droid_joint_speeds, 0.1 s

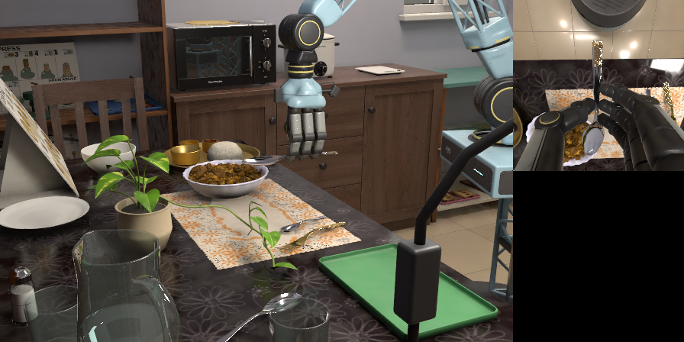R joints 13 19 29 115 -10 48 -85, 606 116 116, 0 2 -100, -28 96 2, 3, tips 0 -17 175, 30 10 177, 0 9 177, -30 9 178. Torso joints 322. Base. Camera 782 1501 500, -5 -95 -30, -100 6 -1

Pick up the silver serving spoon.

[0.06, -0.04, 0.11, 0.42, -0.09, -0.35, -0.46, 1.00, 0.000, 0.000, 0.000, 0.000, 0.000, 0.000, 0.000, 0.000, 0.000, 0.000, 0.000, 0.000, 0.000, 0.000, 0.000, 0.00]
